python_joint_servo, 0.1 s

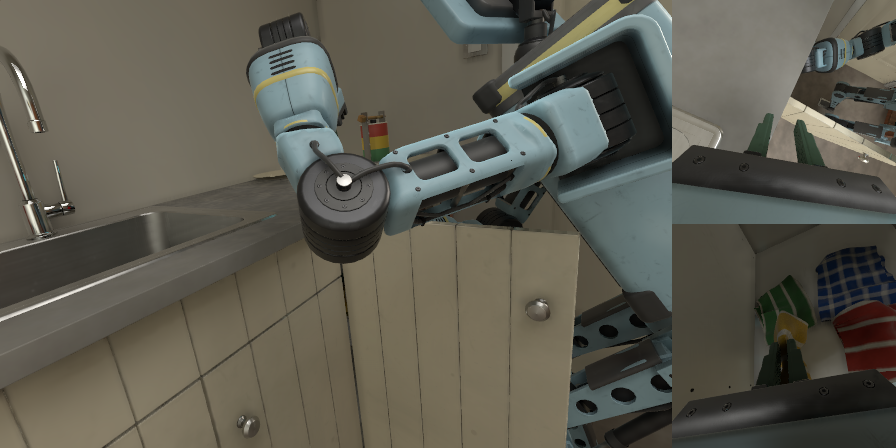R joints 58 -8 -42 81 -17 -64 51, 610 47 645, 73 13 -67, 2 -99 -17, 11. L joints 102 50 -29 109 104 -110 -21, 474 253 1011, 8 -46 -88, -98 -17 0, 30. Torso joints 299. Base. Camera 99 819 1064, 53 -80 -26, -85 -52 -12
right.servo_j([1.010, -0.131, -0.735, 1.407, -0.291, -1.111, 0.882])
right.gripper.move(0.011)
left.servo_j([1.786, 0.876, -0.508, 1.907, 1.813, -1.921, -0.363])
left.gripper.move(0.030)
torso.move(0.299)
base.move(0.000, 0.000, 0.000)

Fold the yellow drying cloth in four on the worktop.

right.servo_j([1.010, -0.131, -0.735, 1.409, -0.292, -1.111, 0.882])
right.gripper.move(0.005)
